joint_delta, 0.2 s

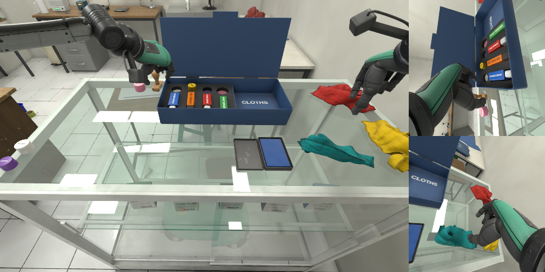R joints 116 81 -101 121 -113 83 -116, 453 -352 163, -1 1 -100, 90 -43 -1, 33, tips 15 14 125, 15 80 125, 7 43 74, -10 40 66, -21 39 59. L joints 107 45 -105 93 78 -42 -11, 614 141 132, 43 24 -87, -52 85 -2, 32, tips 15 -14 124, 15 -79 126, 7 -44 74, -10 -41 66, -22 -39 59. Torso joints 360. Base. Head 0 44. Camera 95 1 413, 70 0 -72, 0 -100 0

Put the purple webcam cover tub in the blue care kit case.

R500500500501499500501500t500500500i500500500m500500500r500500500l501500500 L519591482572504499481501t500500500i500500500m500500500r500500500l500500500 B500500500
